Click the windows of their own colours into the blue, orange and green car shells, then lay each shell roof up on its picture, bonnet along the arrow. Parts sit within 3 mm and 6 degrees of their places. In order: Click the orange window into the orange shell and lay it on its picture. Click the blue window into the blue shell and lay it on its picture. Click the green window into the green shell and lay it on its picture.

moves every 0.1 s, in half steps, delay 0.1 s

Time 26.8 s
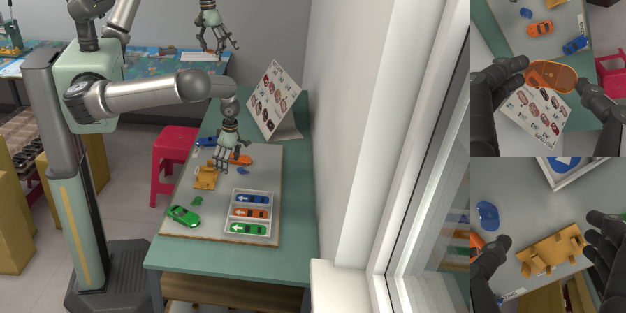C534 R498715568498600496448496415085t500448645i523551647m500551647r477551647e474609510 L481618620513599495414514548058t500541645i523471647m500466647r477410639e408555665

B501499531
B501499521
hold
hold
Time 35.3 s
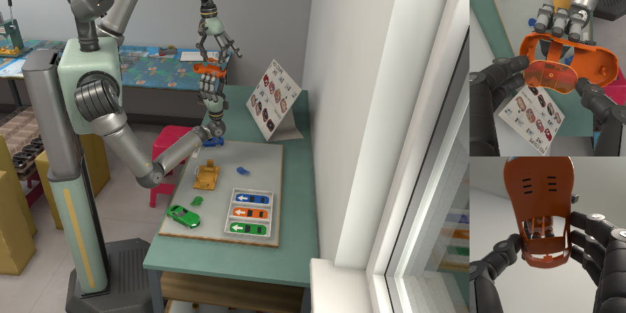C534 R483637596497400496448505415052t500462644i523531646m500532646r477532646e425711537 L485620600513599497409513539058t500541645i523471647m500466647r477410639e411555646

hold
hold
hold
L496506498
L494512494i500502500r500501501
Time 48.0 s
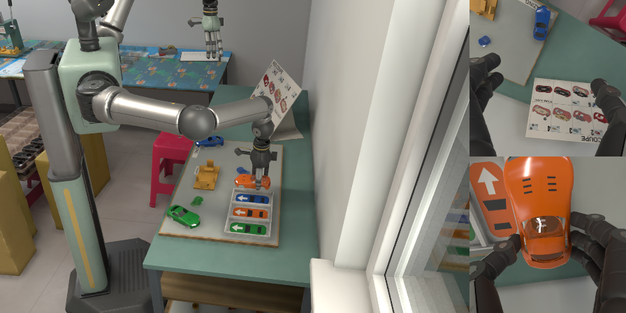C534 R527719542500600507513493599052t500462644i523531646m500532646r477532646e476628487 L478634658501600496475504597103t500561645i523440647m500440647r477398629e400560676

hold
R496500502
hold
hold
hold
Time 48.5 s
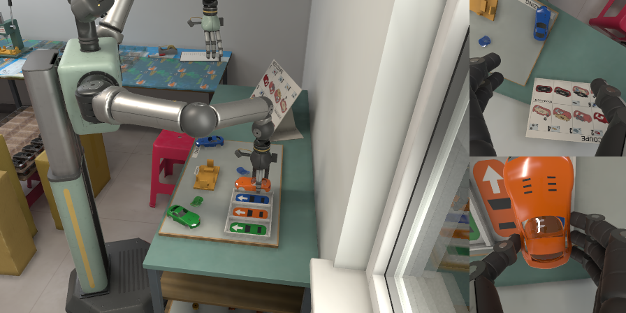C534 R527720541500600505513495599052t500462644i523531646m500532646r477532646e477627489 L477633658501600496475504597103t500561645i523440647m500440647r477398629e400560676

R498498502
R496498504 L496500502
R496498504
hold
hold
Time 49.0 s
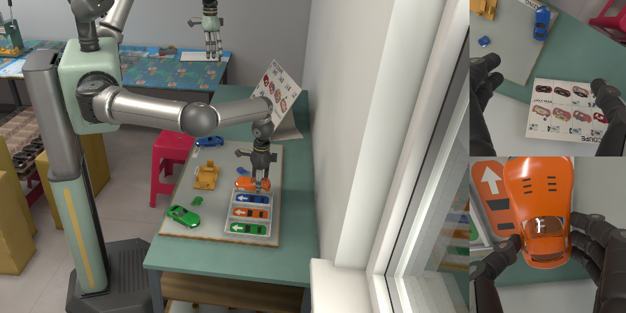C534 R527720542500600505513495599052t500462644i523531646m500532646r477532646e477627489 L477634658501600496475504597103t500561645i523440647m500440647r477398629e400560676

hold
R496500492
R497502480e496490490
R493506456e489486476
R490510432e483492466
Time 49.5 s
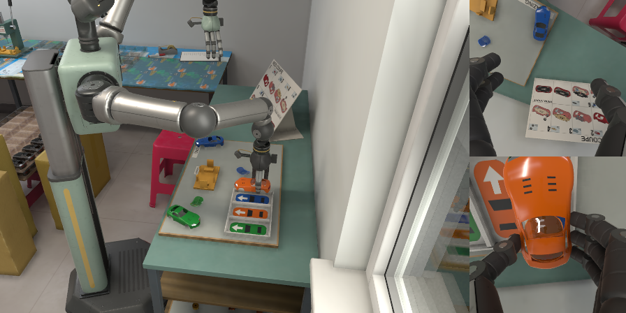C534 R527720540500600505513495599052t500462644i523531646m500532646r477532646e476627488 L477634658501600496475504597103t500561645i523440647m500440647r477398629e400560676

R490520426500500502500e481508459
R492534434e485516470
R493546458
R497548482
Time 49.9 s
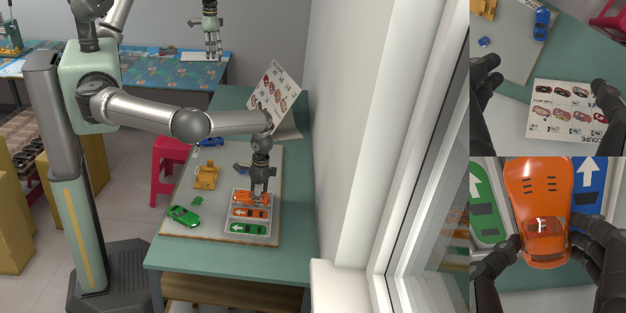C534 R526726525499600505513495599052t500462644i523531646m500532646r477532646e472627479 L477634658501600496475504597103t500561645i523440647m500440647r477398629e400560676

R496540498
R498522502
R498508502 L496498502
hold
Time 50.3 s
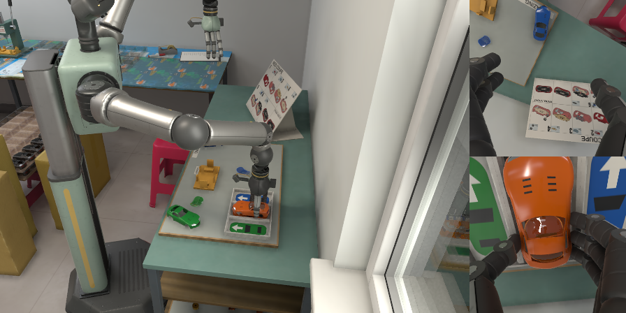C534 R526734523499600505513495599052t500462644i523531646m500532646r477532646e472631479 L478634658501600496475504597103t500561645i523440647m500440647r477398629e400560676

hold
hold
Rt500527493i500486497m500485497r500485497
Rt500509498i500495499m500495499r500495499
Rt500499500i500501500m500501500r500501500
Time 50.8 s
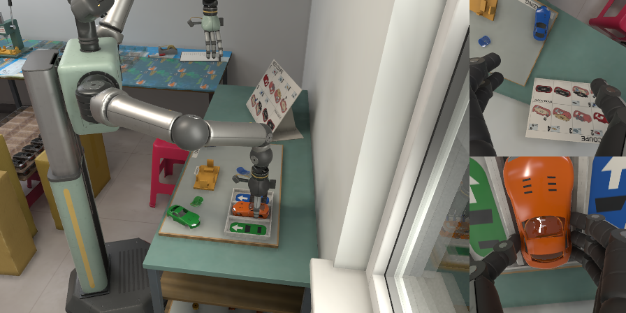C534 R525735523499600505513495599053t500462644i523531646m500533647r477532647e472632479 L477634658501600496475504597103t500561645i523440647m500440647r477398629e400560676

hold
Ri500501500m500501500r500501500
Rt500501500
Rt500498500i500503500m500503500r500503500
Rt500496500i500504500m500504500r500504500
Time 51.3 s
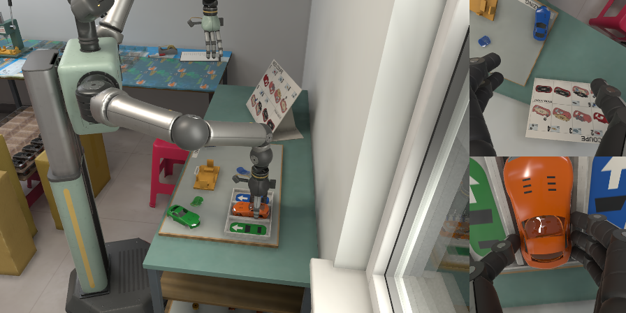C534 R525735523499600505513495599057t500460645i523533647m500535647r477534647e472632479 L477634658501600496475504597103t500561645i523440647m500440647r477398629e400560676

Ri500503500
Rt500499500i500504500m500503500r500504500
Rt500501500i500504500
Rt500502500i500503500
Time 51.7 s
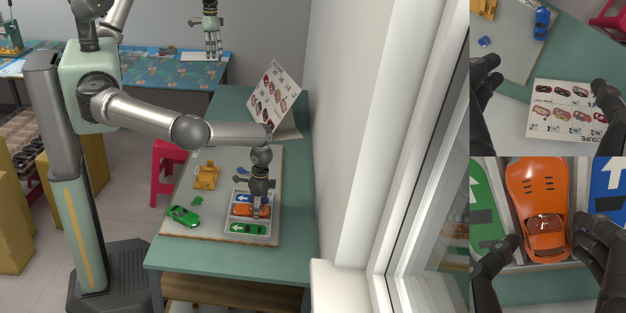C534 R525735523499600505513495599064t500457645i523537647m500538647r477538647e472632479 L477634658501600496475504597103t500561645i523440647m500440647r477398629e400560676

hold
R496494500
R496486500
R498472502
R498460502
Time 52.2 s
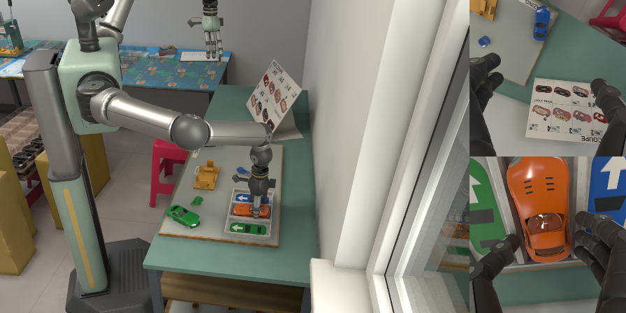C534 R525734523499600505513495599063t500458645i523539647m500539647r477539647e472631478 L477634658501600496475504597103t500561645i523440647m500440647r477398629e400560676

R498440502
R496426500e498456502
R498438500e500454506
R498462500
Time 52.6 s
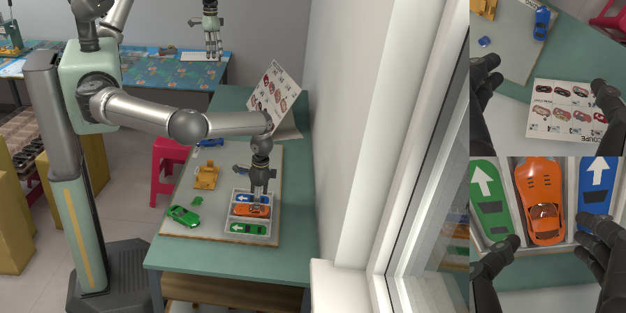C534 R525721523499600505513495599063t500458645i523539647m500539647r477539647e471625477 L477634658501600496475504597103t500561645i523440647m500440647r477398629e400560676

R498482500
hold
hold
hold
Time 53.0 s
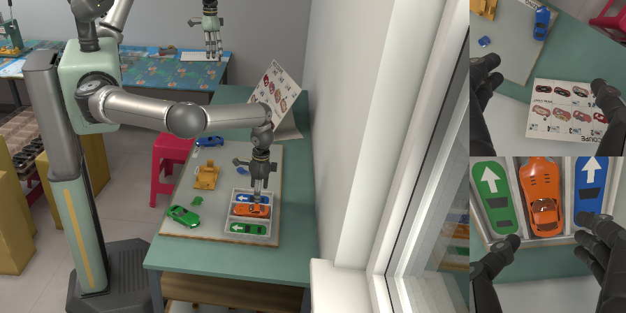C534 R525717523499600505513495599063t500458645i523539647m500539647r477539647e470621477 L477634658501600496475504597103t500561645i523440647m500440647r477398629e400560676

Rm500501500
Rt500495502i500505501m500506501r500509501
Rt500487504i500517503m500517503r500526500
R498498502t500473502i500526501m500527501r500543495
Rt500474500i500525500m500527499r500546487
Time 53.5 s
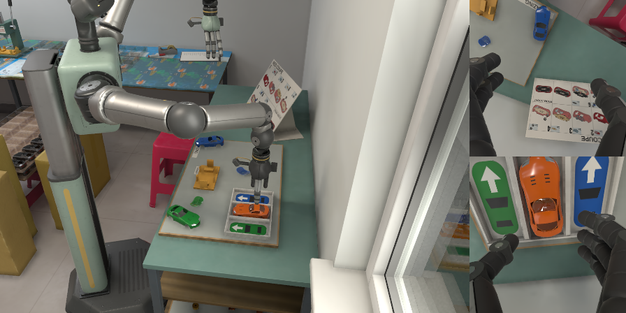C534 R525717523499600505513495599074t500454646i523545648m500546648r477549648e470621477 L477634658501600496475504597103t500561645i523440647m500440647r477398629e400560676

Rt500478497i500519497m500519497r500533486
Rr500519488
Rr500512491
hold
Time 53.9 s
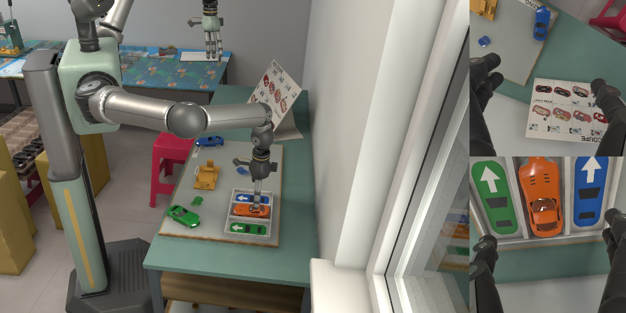C534 R525717523499600505513495599126t500427646i523572647m500573647r477595635e470621477 L477634658501600496475504597103t500561645i523440647m500440647r477398629e400560676

Lt500501500
Ri500501500 Lt500503500i500498500m500498500r500503503
Lt500507500i500493500m500493500r500512509
Lt500511500i500491500m500489500r500522514
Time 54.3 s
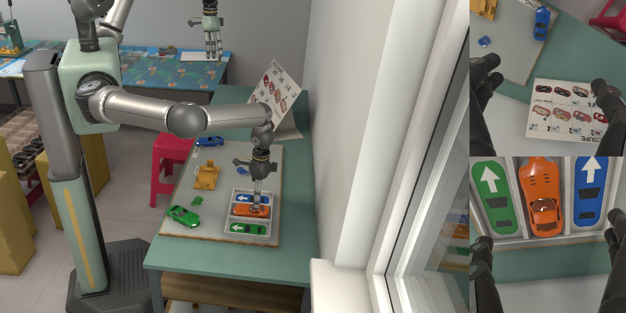C534 R525717523499600505513495599126t500424645i523574646m500574646r477603629e470621477 L477634658501600496475504597104t500562645i523440647m500440647r477398630e400560676

Lt500510500i500492501m500488500r500524514
Lt500508500i500492500r500517509
hold
hold
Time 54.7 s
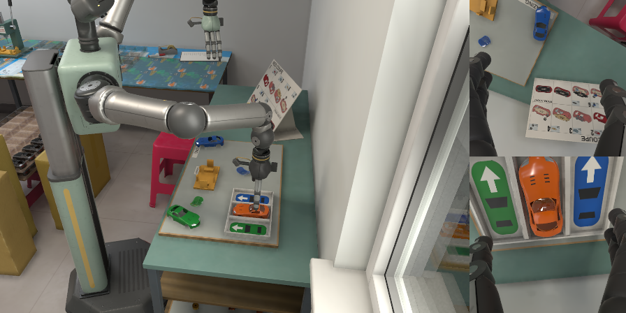C534 R525717523499600505513495599126t500424645i523574646m500574646r477603629e470621477 L477634658501600496475504597126t500573645i523429647m500426647r477422645e400560676

hold
R496498502500494500500t500502500i500498500m500498500 L498504500t500498500i500502500m500502500r500503500
R496498508500486500500t500506500i500494500m500494500 L498514500t500495500i500506500m500506500r500506500
R495498518498470498500t500509500i500491500m500491500 L498538496t500492500i500508500m500508500r500508500
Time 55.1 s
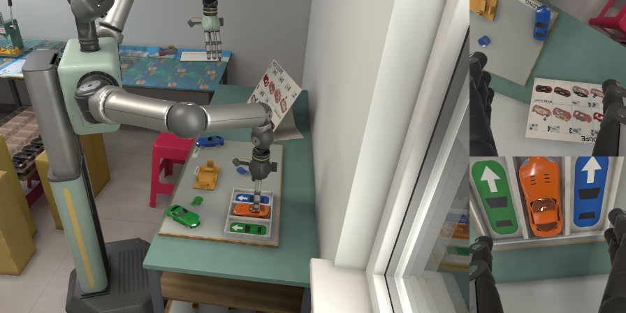C534 R525717523499600505511495599126t500425645i523574647m500573647r477603629e470621477 L477634658501600496475504597126t500575645i523426647m500426647r477426647e400560676

R493498528498450498500t500510500i500490500m500490500 L498564494500502498500t500490500i500510500m500510500r500509500
R491500540500432500500t500510500i500490500m500490500 L500590492500504498500t500490499i500510499m500510499r500510499e535546545
R489500548500418500500t500508500i500490500m500490500 L500608490500504500500t500492499i500510499m500510499r500511499
R491500550500412498500t500507500i500489500m500489500e517482540 L500618488500504500500t500493500i500510500m500510500r500511500e549566541
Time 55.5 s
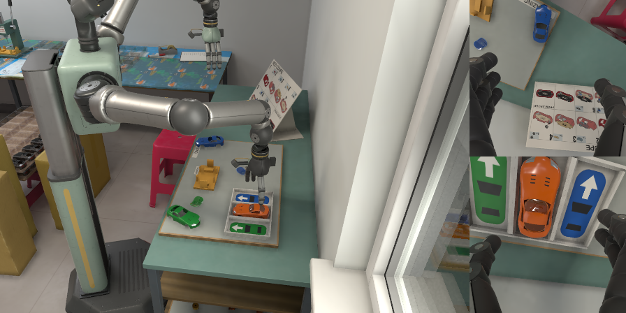C534 R524717528498600504475496597108t500436645i523561647m500561647r477603629e472620481 L478648656501600496477504597108t500564645i523439647m500438647r477438647e404566683

R489500548500412498500t500506500i500495500m500495500 L500618484500504500500t500494500i500505500m500504500r500504500e551570537
R489498550502410498500t500506499i500495500m500495500 L500620484500504500500t500494500i500504500m500505500r500504500e553578534
R489500548502412500500t500505500i500500499m500500499 L500618484498504498500t500503500m500501500r500502500e549576525
R487500550500408500500t500504501i500492500m500492500r500498502 L500622484498504498500t500501500i500504500m500503500r500504500e550578517
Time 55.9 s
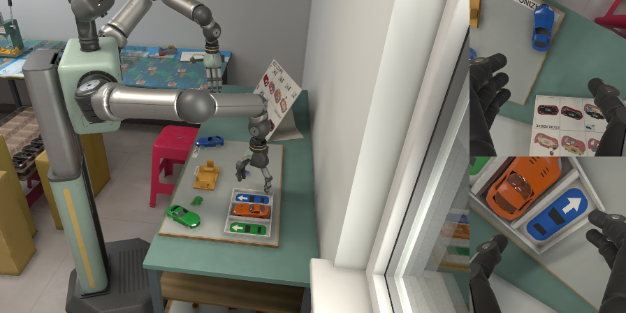C534 R522717539497600503420496560091t500443646i523553647m500552647r477603629e476616489 L479674653500600496479504598093t500557645i523447646m500447647r477447647e415581691

R489500550500408498500t500498500i500499500m500499500r500499500 L502620484500504498500t500500499i500501500m500501500r500501500e550582513
R489500548502410500500t500501499i500499500 L500618486500504498500t500495499
R489500548502410500500t500503499i500498500m500499500e513502544 L500614486500504500500t500496500i500501500m500501500r500501500
R489500548502410500500t500516500i500488500m500488500r500500499e513506546 L500596486500504500500t500495500i500502500m500503500r500502500
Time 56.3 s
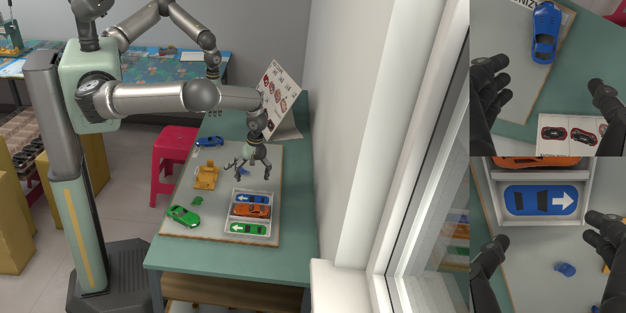C534 R520718550496600501400496495087t500445646i523549647m500549647r477600632e478612499 L480701650500600496482504598091t500557645i523449646m500449647r477449646e425598694

R489500548502408500500t500502500i500501500m500501500r500502498 L500574488t500499500i500500501m500500499r500499500e526564501
R489500548502408500500r500505495 L498544494500502498500t500498500i500499500m500499500r500499500
R487500550500410500500e509504550 L498522500m500499500
R487498550500412500500m500503500r500506495 L498506500
